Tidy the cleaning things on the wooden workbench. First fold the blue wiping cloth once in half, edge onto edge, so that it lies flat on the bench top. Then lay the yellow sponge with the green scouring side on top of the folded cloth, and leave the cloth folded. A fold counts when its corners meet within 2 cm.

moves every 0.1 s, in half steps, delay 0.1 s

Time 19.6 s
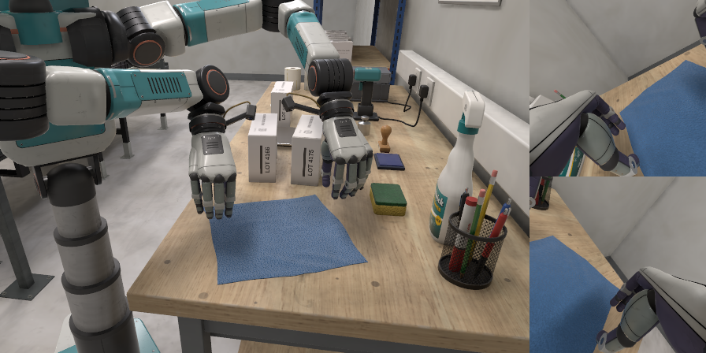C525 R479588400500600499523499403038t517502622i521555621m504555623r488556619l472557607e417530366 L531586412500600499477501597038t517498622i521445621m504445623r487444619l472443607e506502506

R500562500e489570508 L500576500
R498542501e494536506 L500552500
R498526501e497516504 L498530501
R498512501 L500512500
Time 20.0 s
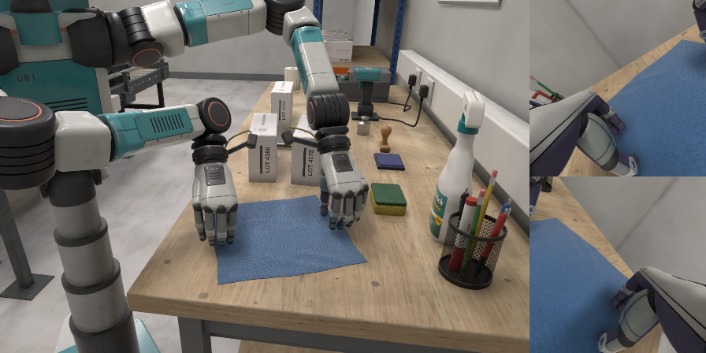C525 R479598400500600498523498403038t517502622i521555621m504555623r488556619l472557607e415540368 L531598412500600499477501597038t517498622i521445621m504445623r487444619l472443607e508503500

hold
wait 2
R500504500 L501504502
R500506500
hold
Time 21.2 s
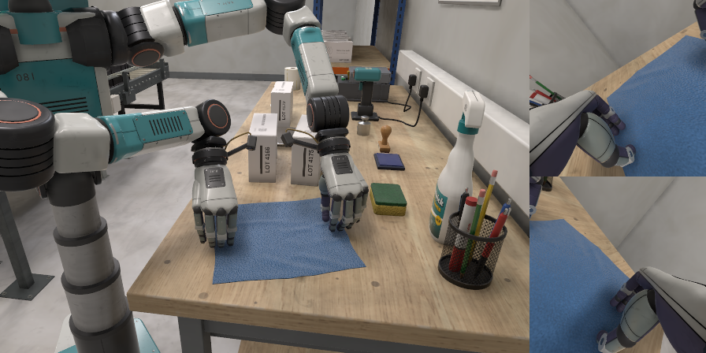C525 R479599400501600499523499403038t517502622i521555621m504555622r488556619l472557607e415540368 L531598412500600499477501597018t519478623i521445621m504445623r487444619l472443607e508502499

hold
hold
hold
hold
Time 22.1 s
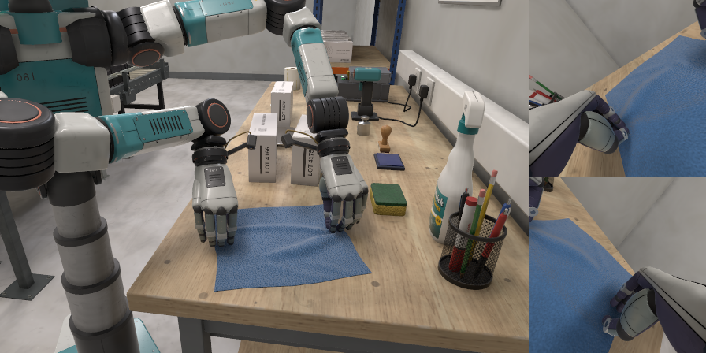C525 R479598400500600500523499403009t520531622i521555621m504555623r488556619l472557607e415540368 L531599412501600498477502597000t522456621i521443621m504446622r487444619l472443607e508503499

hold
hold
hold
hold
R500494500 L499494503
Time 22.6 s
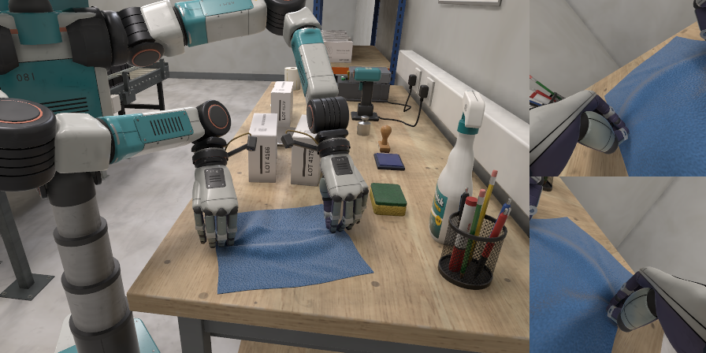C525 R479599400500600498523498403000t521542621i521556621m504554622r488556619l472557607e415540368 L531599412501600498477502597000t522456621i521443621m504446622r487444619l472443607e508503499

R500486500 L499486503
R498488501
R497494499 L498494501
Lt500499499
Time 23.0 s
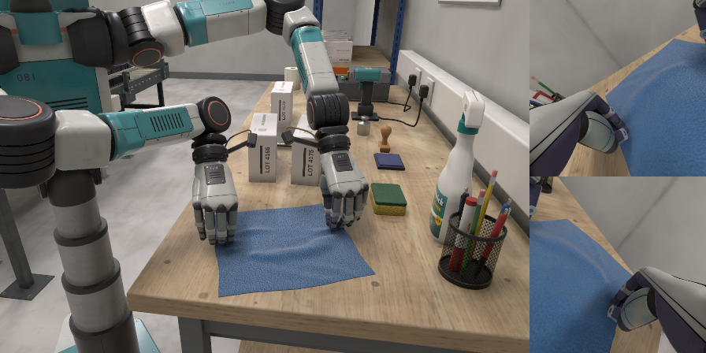C525 R479597400500600499523498403000t522543620i521556621m504555623r488556619l472557607e416539368 L531597412500600498477502597000t522456621i521443621m504445623r487444619l472443607e508503500

hold
Lt499511502
Lt497525502
Lt496539502
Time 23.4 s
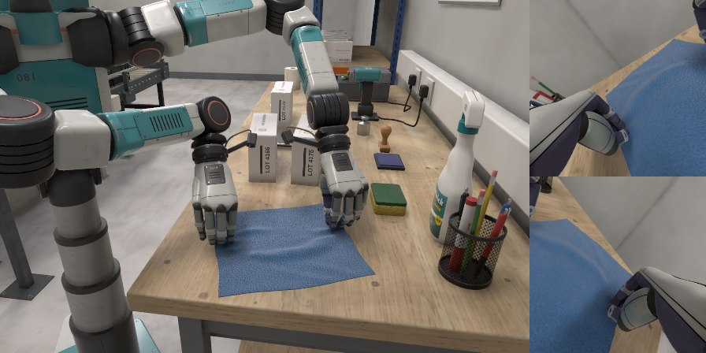C525 R479597400500600499523499403000t522543620i521556621m504555623r488556619l472557607e415539368 L531597412500600498477502597002t521462622i521444621m504445623r487444619l472443607e508502501

hold
Lt498520499
Lt498511498
hold
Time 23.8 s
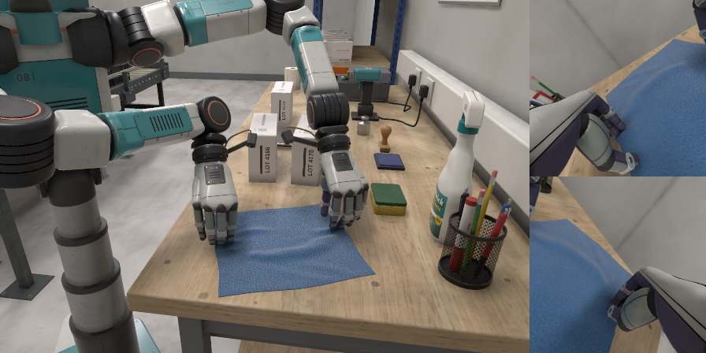C525 R479597400500600499523499403000t522543620i521556621m504555623r488556619l472557607e415539368 L531597412500600498477502597039t517499623i521444621m504445623r487444619l472443607e508502501

hold
Lt501502500
Lt502501500
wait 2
Rt498482502
Rt497468502
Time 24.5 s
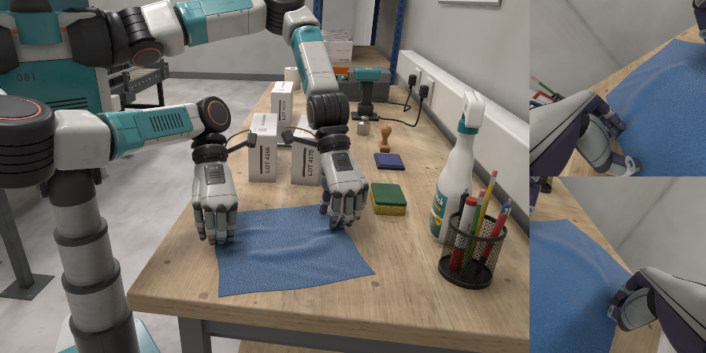C525 R479597400500600499523499403000t522543620i521556621m504555623r488556619l472557607e415539368 L531597412500600498477502597043t518503622i521444621m504445623r487444619l472443607e508502501

Rt496464502
hold
Rt497482499
hold
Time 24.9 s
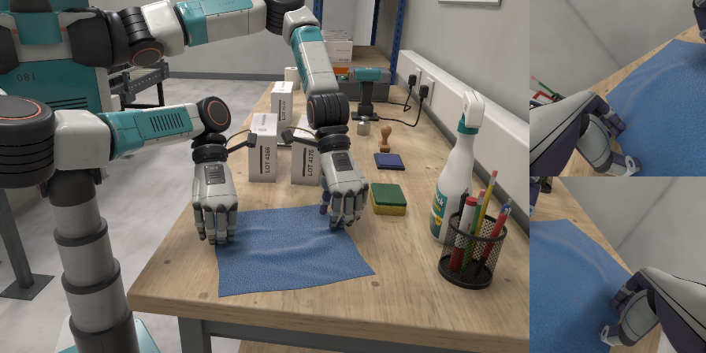C525 R479597400500600499523499403035t517506623i521556621m504555623r488556619l472557607e415539368 L531597412500600498477502597043t518503622i521444621m504445623r487444619l472443607e508502501

hold
hold
hold
R502488495 L501488493
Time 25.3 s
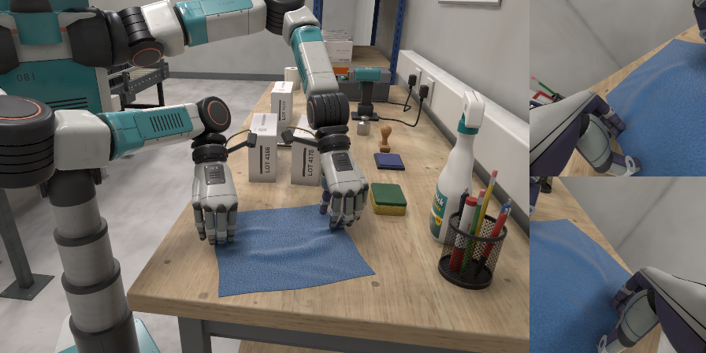C525 R479597400500600499523499403043t516498622i521556621m504555623r488556619l472557607e415539368 L531597412500600498477502597043t518503622i521444621m504445623r487444619l472443607e508502501

R504478486502500499500 L501478486
R507482471 L502482470501500502500
R510494460504500498500 L502494458504500503500
R510508465 L502508458504500503500
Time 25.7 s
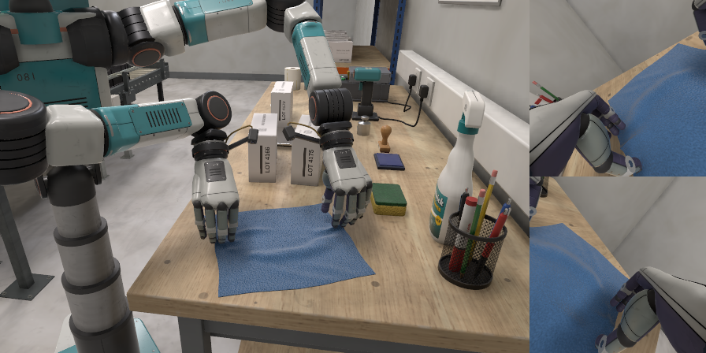C525 R480594396501600499523499403043t516498622i521556621m504555623r488556619l472557607e415537365 L531594408499600499477501597043t518503622i521444621m504445623r487444619l472443607e508501498

R507516476502500499500 L502514470501500502500
R504518491 L500518488
R500518500 L500518500
R498516501 L500516500
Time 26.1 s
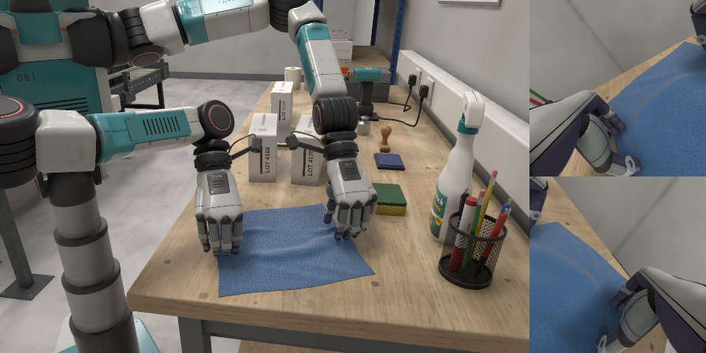C525 R482598392501600501523501403043t516498622i521556621m504555623r488556619l472557607e413538363 L532598403498600500477499597043t518503622i521444621m504445623r487444619l472443607e511500488

R499514498 L499512498
R497508499 L499508498
hold
L499506503
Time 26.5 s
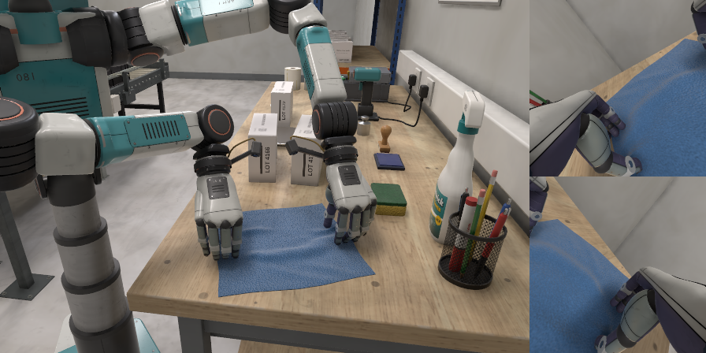C525 R482599391502600501523500403043t516497622i521556621m504553622r488556619l472557607e413539363 L532599402499600500477500597042t518503622i521444621m504448621r487444619l472443607e511501487

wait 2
Lt502486500
Lt504473501
Lt505458500
R500508500 Lt502460497
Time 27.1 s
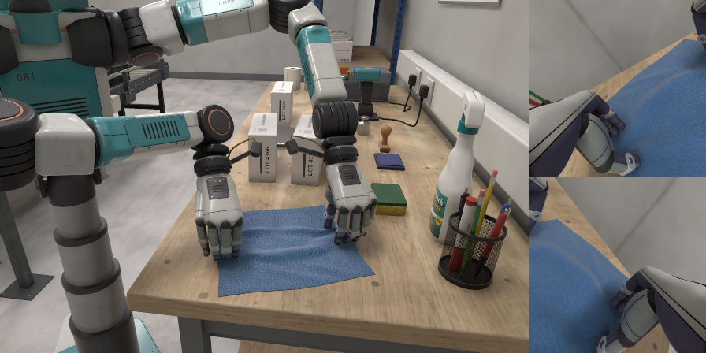C525 R482599391502600501523501403043t516497622i521556621m504553622r488556619l472557607e413539363 L532599402499600501477499597034t519495623i521444621m504447622r487444619l472443607e511500487

Lt497460492
Lt494462484
Lt498483493
R498506501500500500500 Lt502495499
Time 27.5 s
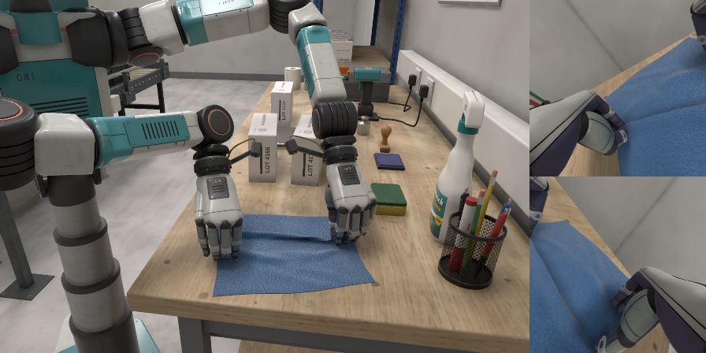C525 R482599391502600501523501403043t517497622i521556621m504553621r488556619l472557607e412539364 L532599402499600500477499597000t518455620i521441622m504446622r487444619l472443607e511501487

Lt503500500
Lt503501500
hold
hold
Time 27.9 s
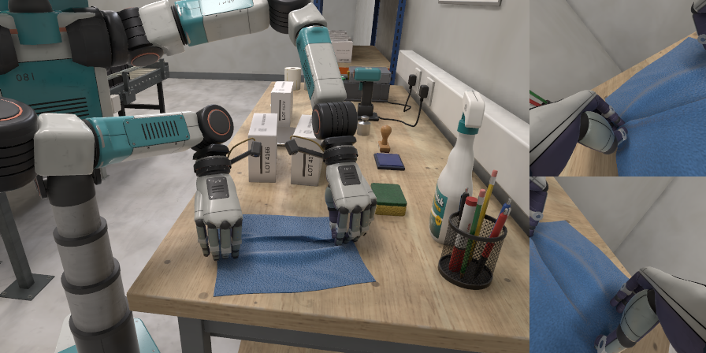C525 R482599391502600501523501403042t517497622i521556621m504553621r488556619l472557607e412539363 L532599402499600500477500597000t520456620i521441622m504446622r487444619l472443607e511501487

hold
Rt501507500
Rt502515501
Rt502515501
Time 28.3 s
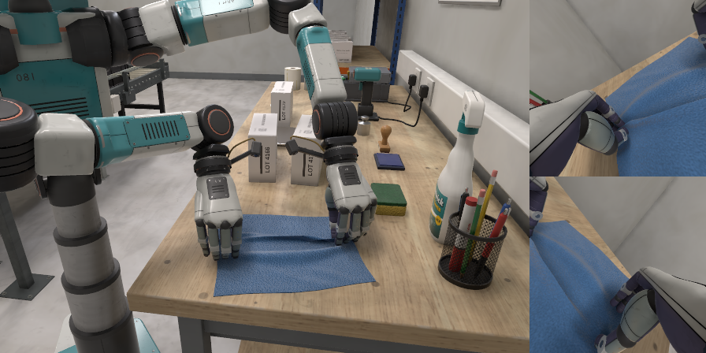C525 R482599391502600501523501403040t517499622i521556621m504553621r488556619l472557607e412539363 L532599402499600500477500597000t520457620i521442622m504447622r487444619l472443607e511501487

R500508500t501516500
Rt501513499
hold
hold
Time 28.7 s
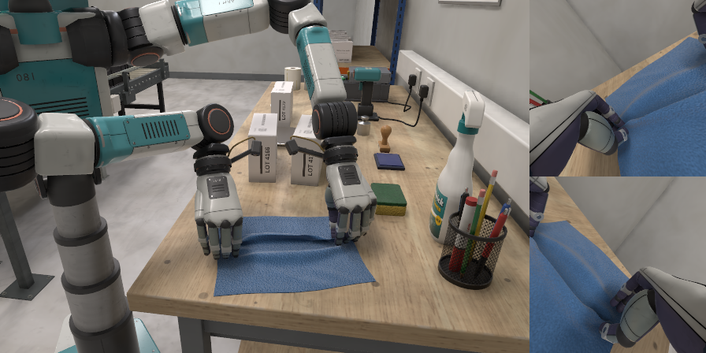C525 R482599391502600502523502403025t518515622i521556621m504554622r488556619l472557607e412539363 L532599402499600500477500597000t520457620i521442622m504447622r487444619l472443607e511501487

hold
hold
R499508498501500497500
R497508499504500495500
R497508499
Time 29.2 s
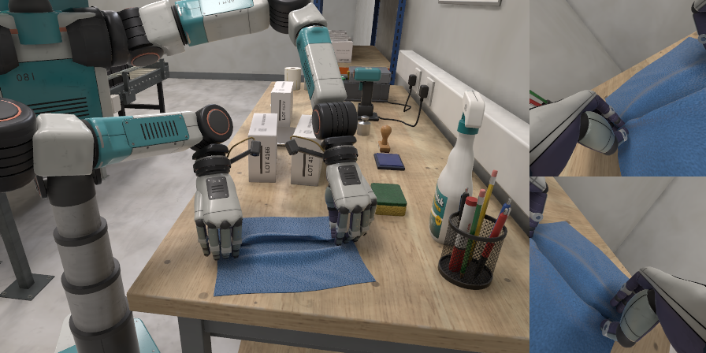C525 R482599391503600503523502403022t519517622i521556621m504553621r488556619l472557607e412539363 L532599402499600500477500597000t520457620i521442622m504447622r487444619l472443607e511501487

hold
hold
Rt502518501
Rt503525499
Rt503527497
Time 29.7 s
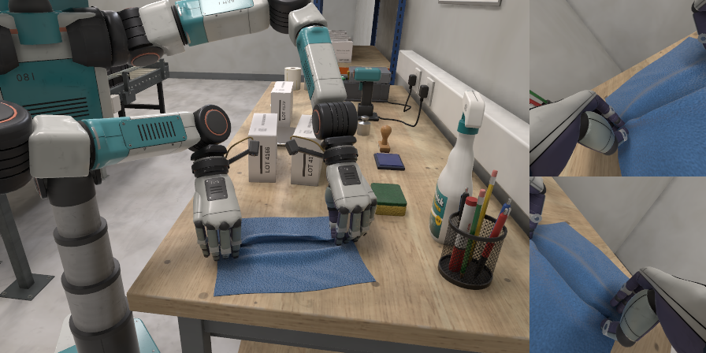C525 R482599391504600504523503403020t519520623i521556621m504553621r488556619l472557607e411539362 L532599402499600500477500597000t520457620i521442622m504447622r487444619l472443607e511501487

Rt502529493
Rt500512497
Rt500505499
Rt500502498
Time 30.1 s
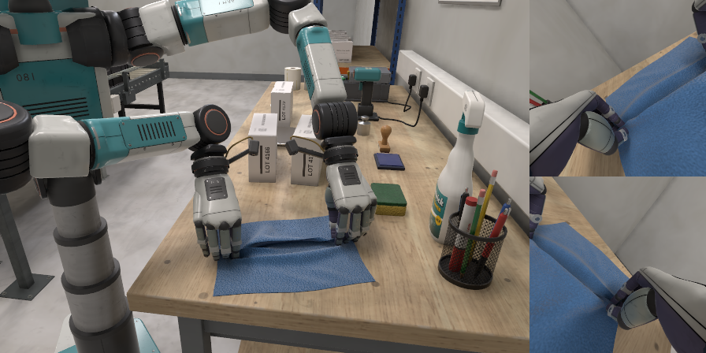C525 R482599391504600503523502403000t522543621i521558622m504553621r488556619l472557607e411539362 L532599402499600500477500597000t520457620i521442622m504447622r487444619l472443607e511501487

hold
Rt500502498
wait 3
R498498501500500500500 L499496503502500504500
R498488501e500502500 L499488503502500508500
L501488502
